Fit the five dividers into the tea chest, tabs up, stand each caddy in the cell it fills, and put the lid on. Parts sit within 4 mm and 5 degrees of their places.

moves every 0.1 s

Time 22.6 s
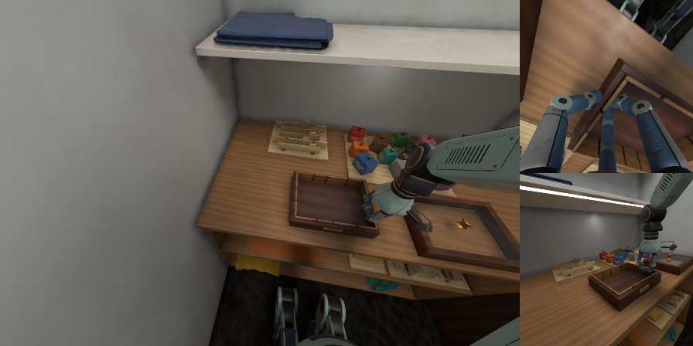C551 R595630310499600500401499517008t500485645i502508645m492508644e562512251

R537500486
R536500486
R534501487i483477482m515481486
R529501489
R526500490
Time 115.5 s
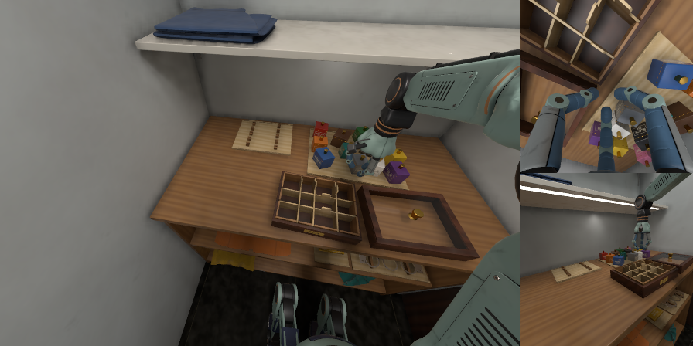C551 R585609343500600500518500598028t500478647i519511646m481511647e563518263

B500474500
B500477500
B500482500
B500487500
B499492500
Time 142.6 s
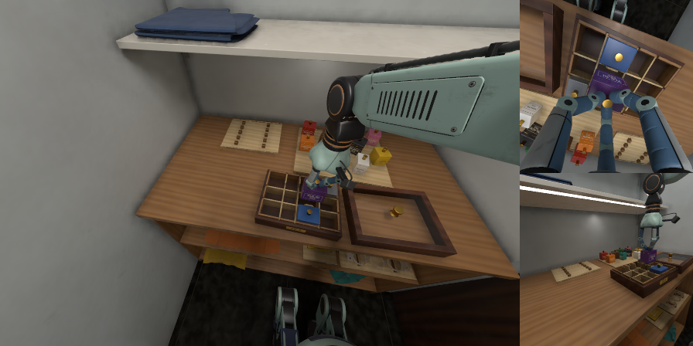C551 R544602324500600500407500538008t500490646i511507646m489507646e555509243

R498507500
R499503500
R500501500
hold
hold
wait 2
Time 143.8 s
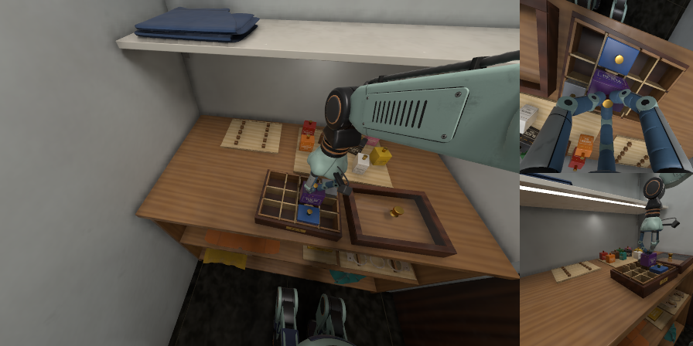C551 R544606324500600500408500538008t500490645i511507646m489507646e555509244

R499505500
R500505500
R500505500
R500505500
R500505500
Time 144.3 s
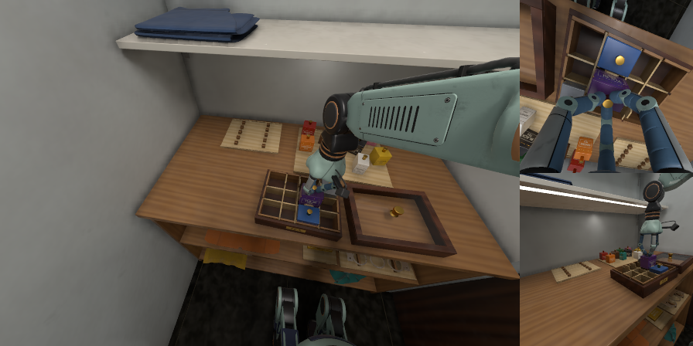C551 R544609324500600500408500538008t500490645i511507646m489507646e555509245

R500505500
R500505500
R500505500
R500505500
R500505500
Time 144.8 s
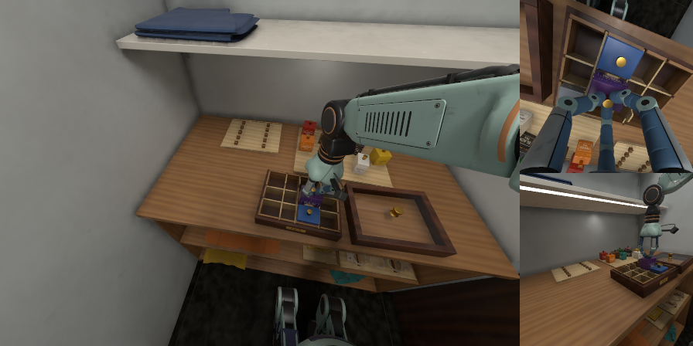C551 R544612324500600500408500538008t500490645i511507646m489507646e554510246

R500505500
R500505500
R500505500m513495493
R500505500
R500505500
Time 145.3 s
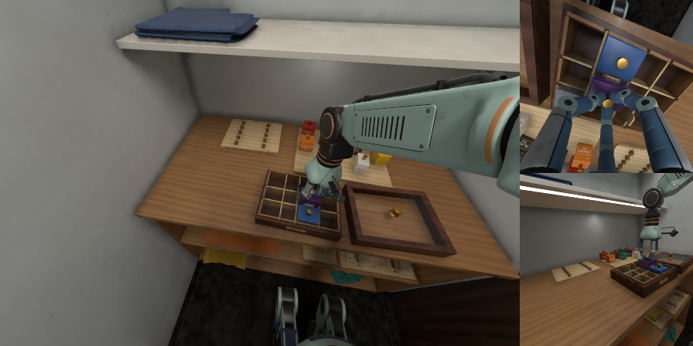C551 R544615324500600500408500538008t500490645i511507646m489507646e554510247

R500505500
R500505500
R500505500
R500505500
R500506500
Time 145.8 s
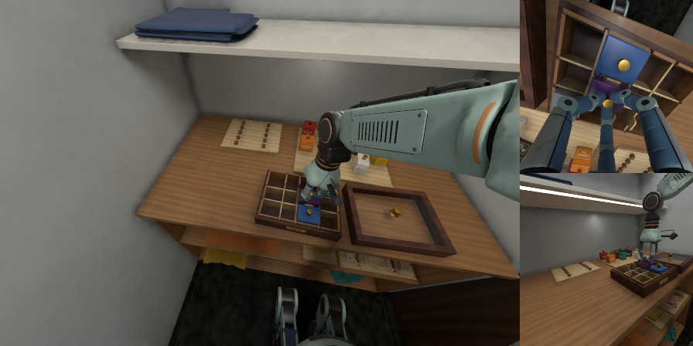C551 R544618324500600500408500538008t500490645i511507646m489507646e554511249

R500506500
R500505500
R500505500
R500505500
R500503500
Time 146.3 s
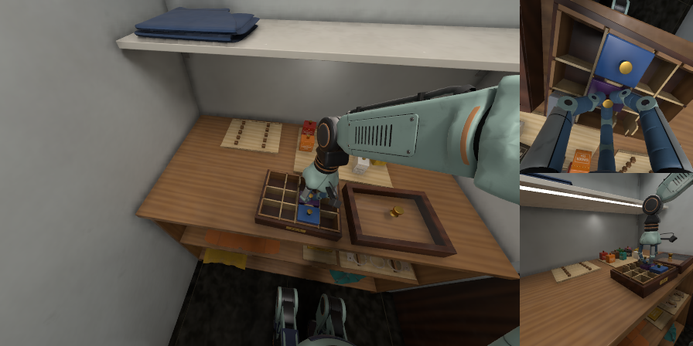C551 R544621324500600500408499538008t500490645i511507646m489507646e554511250

R500500500
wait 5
Rt500507496i490497496m511497495
Rt500503499i496499499m504499499
Rt500499500i501500500m499500500
R500500500t500497500i503501500m497501500
Rt500495500i504502500m496502500
Rt500490500i508504500m493504500
Ri508504500m492504500
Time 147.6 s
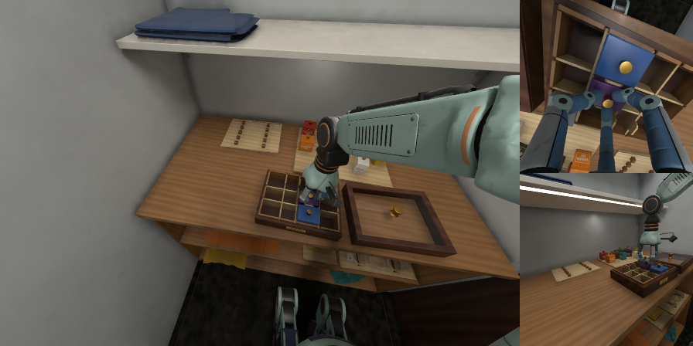C551 R544620324500600500408500538022t500482646i517510646m483510646e554511250

Rt500494501i506503501m495503501
R500499500i502501501m499500501
R500491500i499499501
R502483502501501499500
R513484509501505499500i499499500
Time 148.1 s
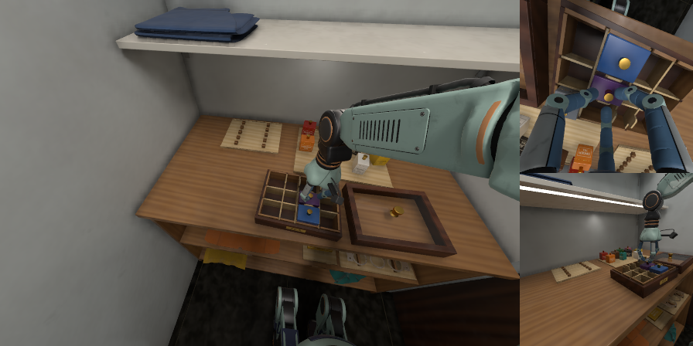C551 R545616325500600501408500539028t500478647i519511647m481511647e554510248

R525491518501510500500
R535498525502513500500
R540500529503515500500
R543501531503516500500
R543501531503516500500
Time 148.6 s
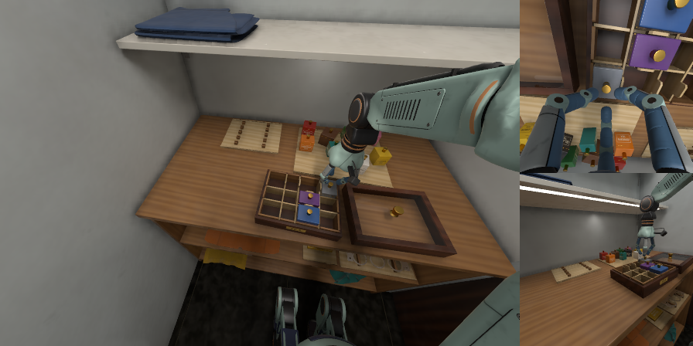C551 R566615339500600505422497562028t500478647i519511647m481511647e557514256

R543501531503516500500
R543500531504516500500
R543500531504516500500
R542500531503516501500
R541500530503515501500
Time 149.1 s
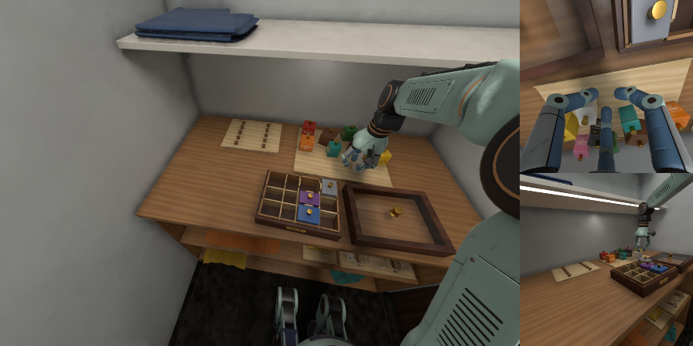C551 R589615356501600510444492582028t500478647i519511647m481511647e564522269

R538501528503514500500
R532500523503512500500
R526500519503510501500
R519500514502507501500
R514500510501505500500
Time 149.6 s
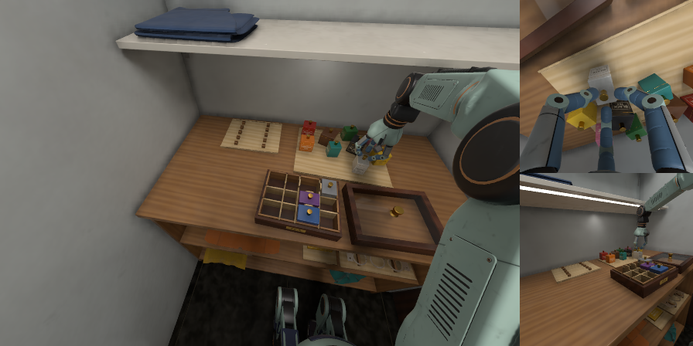C551 R604615366501599513460489591028t500478647i519511647m481511647e571530279

R507500505501503499500
hold
hold
hold
hold
R500503500498500501500t500505500i495497500m505497500
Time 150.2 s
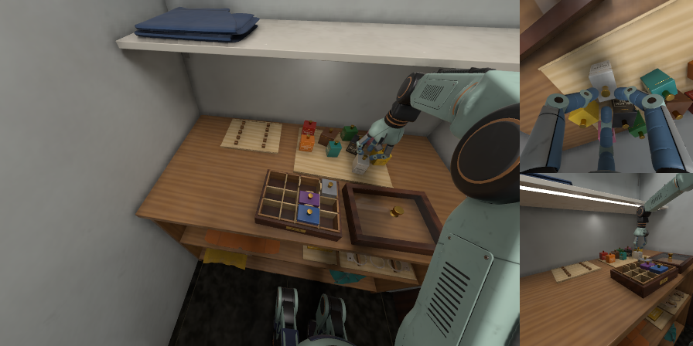C551 R605615367502599514461488591028t500478647i519511647m481511647e572531279

R500507501495500501500
R501510502493500501500t500505500i495497500m505497500
R500511502492500501500t500505500i495497500m505497500
R500510500493500501500t500505500i495497500m505497500
R500507500495500501500t500505500i495497500m505497500
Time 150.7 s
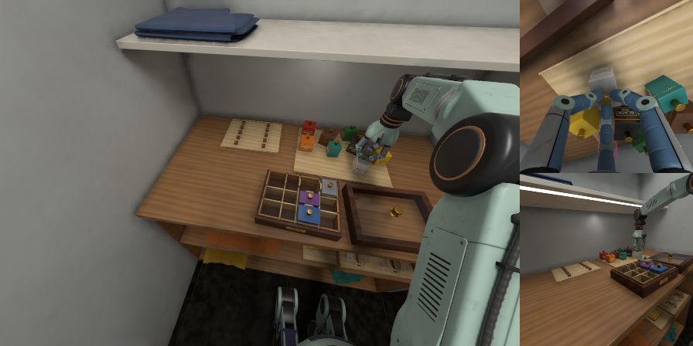C551 R605619367500600503462497592014t500485647i513508647m487507647e574538286

Rt500502499i496498498m504498498
R500501500t500505497i492495495m509495495
Rt500509494i487493491m513493491
R500499499t500510494i486493491m514492491
R499495494503500499500m513493492
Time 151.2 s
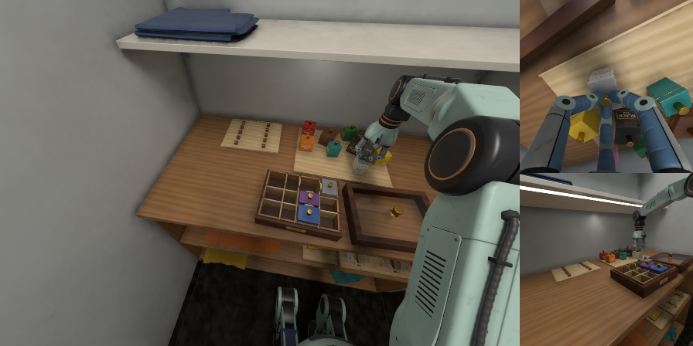C551 R605620367500600500462500592008t500487646i510506646m490506646e575540287

R498489487505500499500i488494493
R497480479506500499500
R495474475505500499500
R487468475502499500500
R477467477499499501500
